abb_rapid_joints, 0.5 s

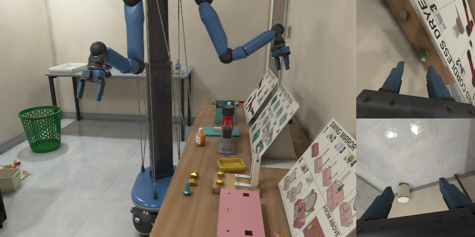R joints 52 -6 123 0 -92 -3, 326 -527 1012, 27 -34 -90, 76 65 -2, 94. L joints 56 17 107 1 -111 47, 353 608 1057, 14 18 -97, -97 -19 -18, 48. Torso joints 801. Base. Camera 1675 -742 1336, -85 42 -31, 44 90 -1
T_ROB_R: MoveAbsJ [51.9,-5.7,123.0,0.3,-91.6,-3.0], vmax, fine, tool0;
T_ROB_R: g_MoveTo 94.0;
T_ROB_L: MoveAbsJ [55.7,17.2,106.7,1.2,-110.7,46.6], vmax, fine, tool0;
T_ROB_L: g_MoveTo 47.7;
Set_torso [800.6];
Set_base [0.0,0.0,0.0];

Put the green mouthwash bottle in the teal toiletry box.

T_ROB_R: MoveAbsJ [51.8,-5.7,123.1,0.1,-91.6,-2.9], vmax, fine, tool0;
T_ROB_L: MoveAbsJ [61.9,25.4,75.6,0.8,-98.2,30.8], vmax, fine, tool0;
Set_base [0.0,-0.1,0.0];
